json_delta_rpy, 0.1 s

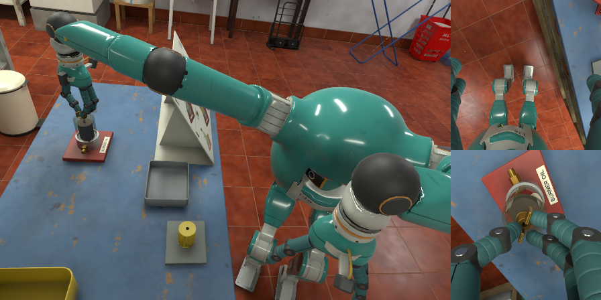R 237 -739 931, 0 0 -100, 1 100 0, 5, tips 0 -13 145, 12 12 148, -12 7 147. L 505 -51 1009, 0 0 -100, 0 -100 0, 126, tips 0 75 145, 12 -74 147, -12 -74 147. Base. Camera 799 -184 1479, -73 -15 -67, -33 93 15

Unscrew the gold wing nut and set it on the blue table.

{"right": {"position": {"x": 0.0, "y": 0.0, "z": 0.5}, "rotation": {"roll": 0.0, "pitch": 0.0, "yaw": 9.9}, "grip": 0.00, "thumb": {"thumb_x": 0.0, "thumb_y": 0.9, "thumb_z": -1.3}, "index": {"index_x": 0.0, "index_y": -3.4, "index_z": -1.0}, "middle": {"middle_x": 0.0, "middle_y": -0.3, "middle_z": -1.4}}}
